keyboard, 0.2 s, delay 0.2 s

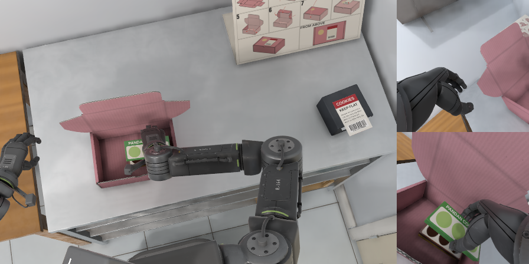R -144 1290 349, -12 99 -2, -18 0 98, 52, tips 12 5 105, 18 70 105, 3 70 105, -11 70 102, -23 67 92. L -413 1158 303, 22 89 41, -2 42 -91, 32, tips 12 -17 105, 18 -61 105, 3 -62 105, -10 -62 102, -23 -64 92. Base. Camera 1402, 0 96 29, 100 0 0

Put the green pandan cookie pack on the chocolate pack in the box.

R> a1 f18 l1 x15
